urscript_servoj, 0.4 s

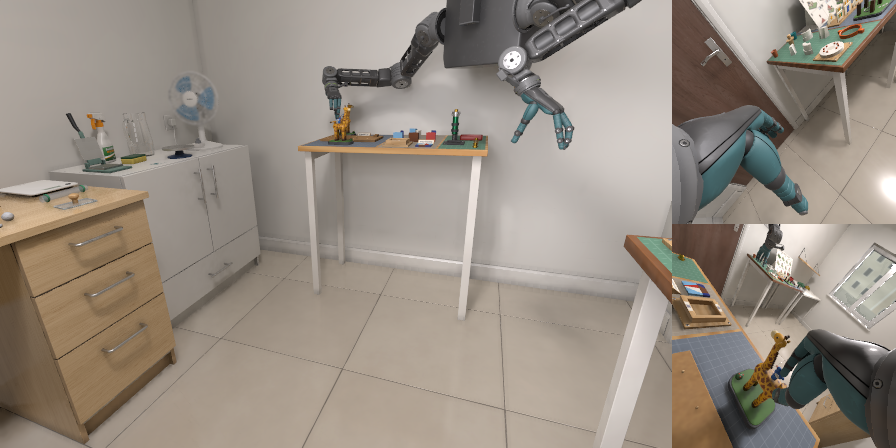R joints -33 53 43 90 105 -94 -89, 311 -565 949, 6 13 -99, 38 91 14, 11, tips 15 28 124, 15 65 126, 6 43 74, -10 40 66. L joints -46 105 7 140 -124 90 -6, 273 409 917, 7 -4 -100, 27 -96 6, 96, tips 15 12 123, 21 -106 124, 4 -106 125, -13 -107 122. Torso joints 407. Base. Camera 1229 984 1063, -47 -81 -34, -86 51 -3
servoj([-0.5695, 0.9305, 0.7533, 1.5653, 1.8328, -1.6352, -1.5462]) # right
rq_move(226) # right
set_thumb([0.015, 0.028, 0.124]) # right
set_index([0.015, 0.065, 0.126]) # right
set_middle([0.006, 0.043, 0.074]) # right
set_ring([-0.010, 0.040, 0.066]) # right
servoj([-0.8061, 1.8254, 0.1277, 2.4397, -2.1652, 1.5748, -0.1062]) # left
rq_move(0) # left
set_thumb([0.015, 0.012, 0.123]) # left
set_index([0.021, -0.106, 0.124]) # left
set_middle([0.004, -0.106, 0.125]) # left
set_ring([-0.013, -0.107, 0.122]) # left
set_torso([0.407])
set_base([0.000, 0.000, 0.0000])

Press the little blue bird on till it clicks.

servoj([-0.5747, 0.9218, 0.7481, 1.5647, 1.8233, -1.6304, -1.5546]) # right
rq_move(225) # right
set_thumb([0.015, 0.029, 0.125]) # right
set_index([0.015, 0.064, 0.126]) # right
servoj([-0.7948, 1.8193, 0.1182, 2.4413, -2.1677, 1.5788, -0.1110]) # left
